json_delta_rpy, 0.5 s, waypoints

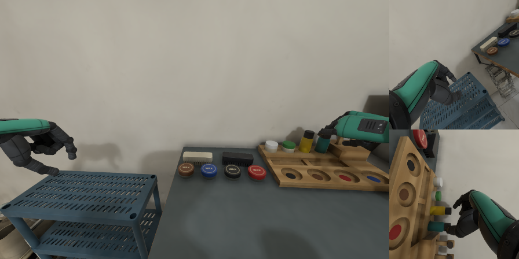R 646 -375 126, 76 -23 -61, 44 87 23, 30, tips 15 15 124, 15 78 126, 6 44 74, -10 40 66, -21 39 60. L 432 328 159, 23 -15 -96, -95 16 -25, 14, tips 15 -26 124, 15 -68 125, 6 -43 74, -10 -40 66, -21 -39 60. Base. Head 6 10. Camera 203 10 343, 91 10 -40, 10 -99 -2

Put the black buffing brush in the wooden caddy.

{"right": {"position": {"x": 0.1, "y": 78.0, "z": 0.4}, "rotation": {"roll": 13.6, "pitch": 18.4, "yaw": -22.2}, "thumb": {"thumb_x": 0.1, "thumb_y": -0.2, "thumb_z": 0.3}, "index": {"index_x": 0.0, "index_y": 0.2, "index_z": 0.0}, "middle": {"middle_x": -0.4, "middle_y": 0.2, "middle_z": 0.0}, "ring": {"ring_x": -0.1, "ring_y": 0.3, "ring_z": -0.4}, "little": {"little_x": -0.1, "little_y": 0.4, "little_z": -0.3}}, "left": {"position": {"x": 0.2, "y": 0.1, "z": -0.1}, "thumb": {"thumb_x": 0.0, "thumb_y": -0.2, "thumb_z": 0.0}, "index": {"index_x": 0.0, "index_y": -0.3, "index_z": -0.1}, "middle": {"middle_x": -0.1, "middle_y": -0.1, "middle_z": 0.2}, "ring": {"ring_x": -0.1, "ring_y": 0.1, "ring_z": 0.0}, "little": {"little_x": 0.3, "little_y": 0.0, "little_z": 0.0}}}
